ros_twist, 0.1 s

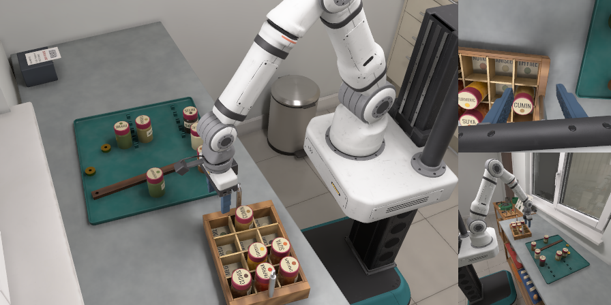R 492 91 144, 0 0 -100, 14 -99 0, 64. Base. Camera 714 812 1071, -23 -66 -71, -95 32 0

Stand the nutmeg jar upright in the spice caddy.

twist: {linear: {x: -0.010, y: -0.108, z: -0.006}, angular: {x: 0.04, y: 0.00, z: 0.72}}
gripper: {position: 0.064}
cmd_vel: {linear: {x: 0.000, y: 0.000}, angular: {z: 0.00}}
